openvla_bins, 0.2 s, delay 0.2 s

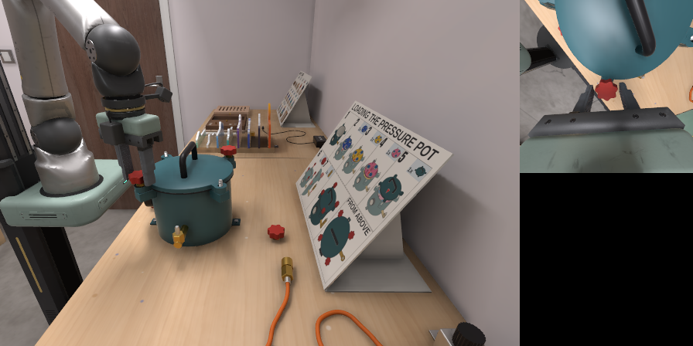R -237 5 532, -1 91 42, 90 19 -40, 47. Base. Camera 396, 1 -91 -42

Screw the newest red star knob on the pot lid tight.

128 128 128 129 50 92 108 128 128 128
